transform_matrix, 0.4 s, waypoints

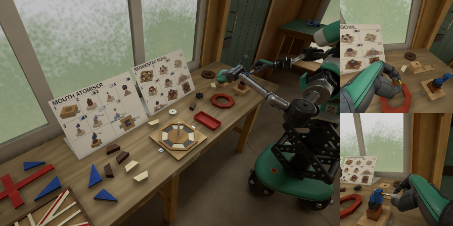R 494 69 134, 34 70 -63, 91 -7 42, 2, tips 15 34 124, 16 57 126, 7 45 62, -10 43 56, -22 42 51. L 505 359 170, 2 -63 -78, -100 -3 0, 11, tips 15 -34 124, 24 -60 125, 6 -61 125, -10 -43 55, -22 -42 51. Base. Camera -31 1365 789, 56 -54 -63, -69 -72 1
right matrix: -0.247 0.907 0.340 0.494 0.716 -0.065 0.695 0.069 0.653 0.415 -0.634 0.134; gripper: 0.002; thumb: 0.015 0.034 0.124; index: 0.016 0.057 0.126; middle: 0.007 0.045 0.062; ring: -0.010 0.043 0.056; little: -0.022 0.042 0.051
left matrix: 0.025 -0.999 0.023 0.505 -0.777 -0.034 -0.629 0.359 0.629 -0.002 -0.777 0.170; gripper: 0.011; thumb: 0.015 -0.034 0.124; index: 0.024 -0.060 0.125; middle: 0.006 -0.061 0.125; ring: -0.010 -0.043 0.055; little: -0.022 -0.042 0.051
base: 0.000 0.000 0.000

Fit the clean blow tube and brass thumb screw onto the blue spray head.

right matrix: -0.248 0.907 0.340 0.495 0.716 -0.065 0.695 0.069 0.653 0.415 -0.633 0.134; gripper: 0.000; thumb: 0.017 0.046 0.121; index: 0.018 0.046 0.122; middle: 0.006 0.045 0.062; little: -0.021 0.041 0.051
left matrix: -0.034 -0.999 -0.013 0.503 -0.885 0.036 -0.465 0.287 0.465 -0.005 -0.885 0.182; gripper: 0.000; thumb: 0.017 -0.048 0.119; index: 0.023 -0.053 0.123; middle: 0.006 -0.055 0.123; ring: -0.010 -0.043 0.056; little: -0.021 -0.041 0.052
